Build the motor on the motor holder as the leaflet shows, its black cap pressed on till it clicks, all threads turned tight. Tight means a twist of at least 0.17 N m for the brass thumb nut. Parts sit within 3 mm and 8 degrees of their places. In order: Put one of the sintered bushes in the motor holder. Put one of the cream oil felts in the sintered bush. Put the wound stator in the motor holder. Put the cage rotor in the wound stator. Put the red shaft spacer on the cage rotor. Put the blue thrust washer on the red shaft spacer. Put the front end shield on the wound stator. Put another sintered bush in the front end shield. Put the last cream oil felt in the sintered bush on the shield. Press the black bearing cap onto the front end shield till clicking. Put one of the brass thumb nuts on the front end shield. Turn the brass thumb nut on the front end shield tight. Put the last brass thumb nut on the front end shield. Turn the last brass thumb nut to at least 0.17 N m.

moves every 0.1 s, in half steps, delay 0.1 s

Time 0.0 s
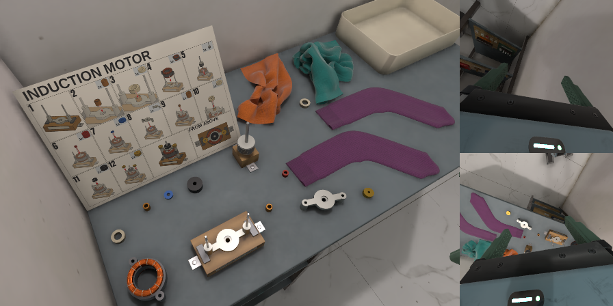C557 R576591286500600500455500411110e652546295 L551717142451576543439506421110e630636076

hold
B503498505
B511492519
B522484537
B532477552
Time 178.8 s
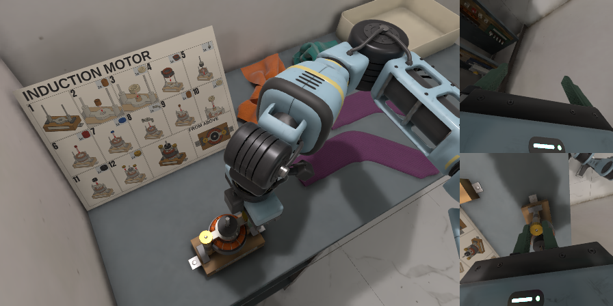C557 R513644306500600500537500407024e567593361 L550717178440576526467506406110e645636139

R500500500499608498500e500496500
R500500500500610500500
R500500500500610500500
R500500500499610498500
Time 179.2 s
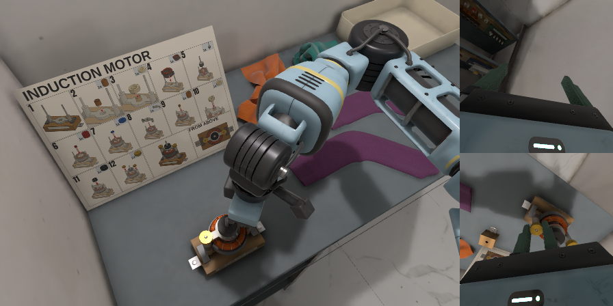C557 R513644305500600500458500409024e567593361 L550717178440576526467506406110e645636139

R501500502499610498500e500496500
R501500502500610500500
R501500502500610500500
R501500502500610500500
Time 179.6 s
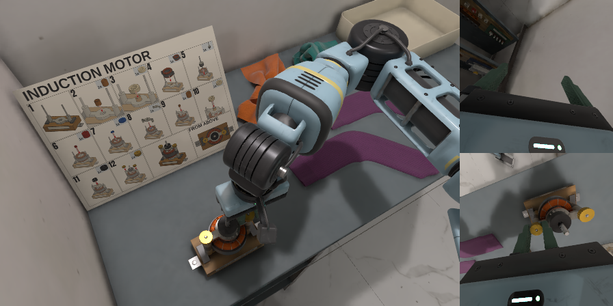C557 R513644305500600500405500468024e567593361 L550717178440576526467506406110e645636139

R501500502500608500500
R503500503499608498500e503494500
R503500503499610498500
R504500502500610497500
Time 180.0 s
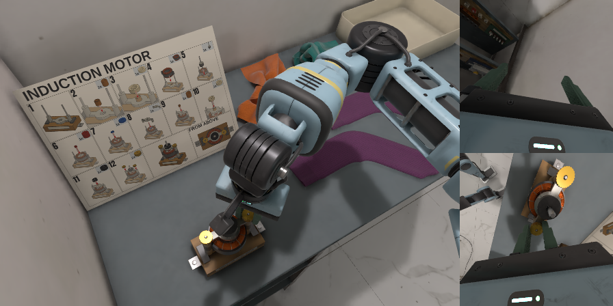C557 R513644305499600500412500547024e567593361 L550717178440576526467506406110e645636139

R504500502500610497500
R504500502500608497500
R503500500500610497500e497496500
R503500500499610498500
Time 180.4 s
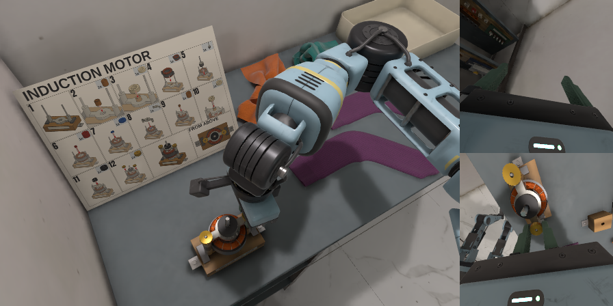C557 R513644305500600500474500596024e567594361 L550717178440576526467506406110e645636139

R504500499499610498500
R504500499499610498500
R504500499499608498500e504496502
R504500499499608498500
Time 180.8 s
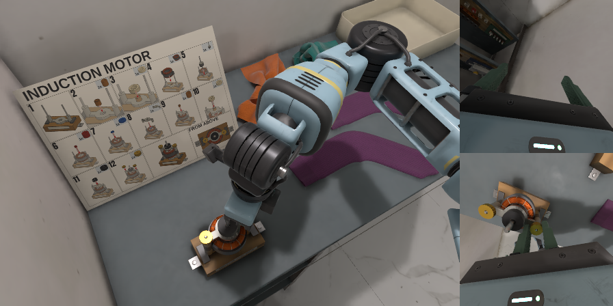C557 R513644306500600500553500585024e567593361 L550717178440576526467506406110e645636139

R504500499499610498500
R504500499499608498500
R503500497499608498500e501498502
R503500497499606498500
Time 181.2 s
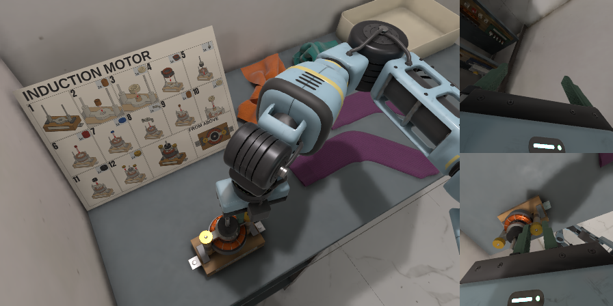C557 R513644306499600500598500520024e567593361 L550717178440576526467506406110e645636139

R502500499499574498500
hold
R502500499499506498500
hold
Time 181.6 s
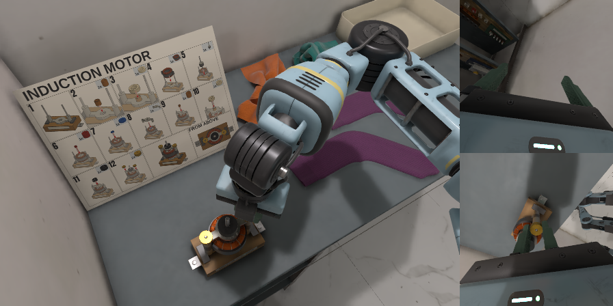C557 R513644306500600500595501468024e567593361 L550717178440576526467506406110e645636139

hold
R502500499499498498510
R502500499499498498505
R500500500500498500500
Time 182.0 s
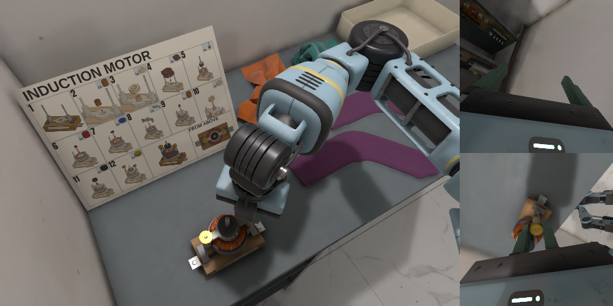C557 R513644306500600500595500468032e567593361 L550717178440576526467506406110e645636139

R500500500500464500500
R500500500500420500500
R500500500500398500500e501496502
R500500500500392503500
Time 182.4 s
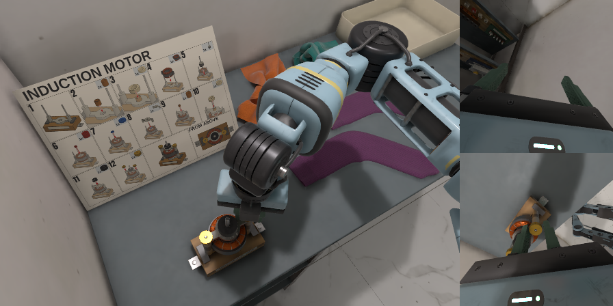C557 R513644305500600500600500496029e567594361 L550717178440576526467506406110e645636139

R500498500500390503500
R500500500500390500500
R500500500500390500500e500496500
R500500500501390502500
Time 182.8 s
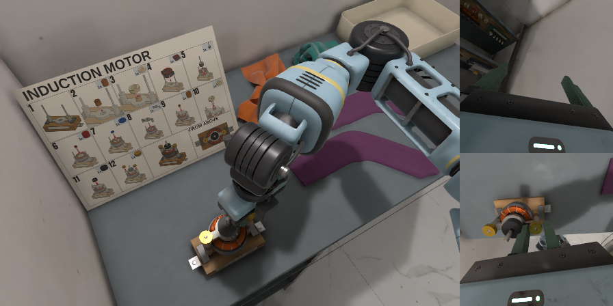C557 R513644305500600500572500570029e567593361 L550717178440576526467506406110e645636139

R500500500501390502500
R500502500500392500500
R498500501500390500500
R500500500501390502500e501494502
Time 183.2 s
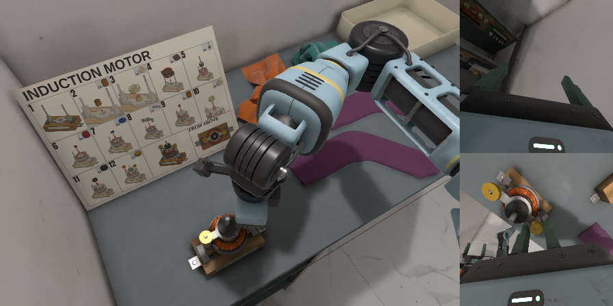C557 R513644305500600500498500600029e567593361 L550717178440576526467506406110e645636139

R500500500501392502500
R500498500500390500500
R500500500500390500500
R500500500500390500500
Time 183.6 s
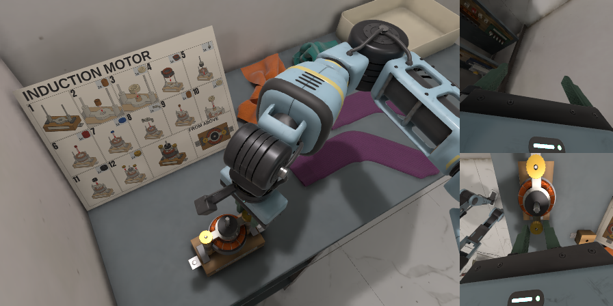C557 R513644305500600500426500567029e567593361 L550717178440576526467506406110e645636139

R500500500500392500500e501496502
R500500500500390500500
R500500500500390503500
R500500500500390500500
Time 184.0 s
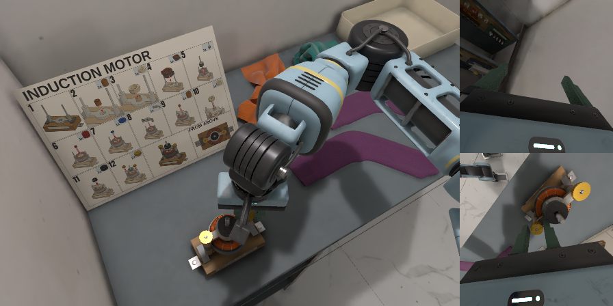C557 R513644305500600500400500493029e567593361 L550717178440576526467506406110e645636139

R500500500500392500500e500496500
R500500500500390500500
R500500500501390502500
R500500500501390502500
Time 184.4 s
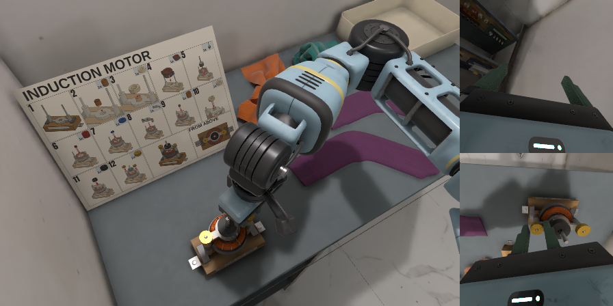C557 R513644305500600500437500422029e567593361 L550717178440576526467506406110e645636139

R500500500500390500500e501496502
R500500500500392500500
R500500500500390500500
R500500500501392502500
